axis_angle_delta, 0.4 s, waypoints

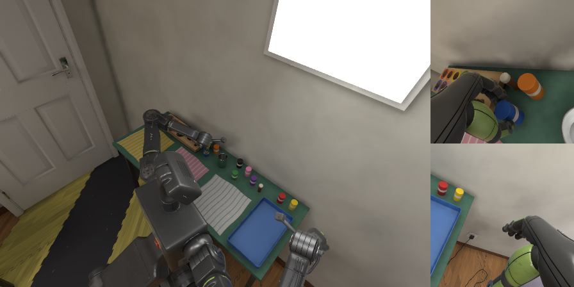R 338 -371 255, 0 0 -100, 100 0 0, 96, tips 15 -12 123, 21 106 124, 4 106 125, -13 107 122, -28 104 102. L 400 344 50, 1 0 -100, -51 -86 0, 26, tips 15 -25 124, 24 -67 125, 6 -65 125, -10 -40 61, -21 -40 55. Base. Camera -120 -431 1076, 42 55 -72, 83 -56 5

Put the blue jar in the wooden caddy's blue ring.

right position: 0.0 0.0 0.0
left position: 0.0 0.0 0.9; gripper: 1.1; thumb: 0.2 -1.4 -0.3; index: -0.1 0.7 -0.2; middle: 0.0 0.5 -0.2; ring: 0.0 -0.1 -0.4; little: 0.0 -0.1 -0.3
base: 0.0 0.0 0.0
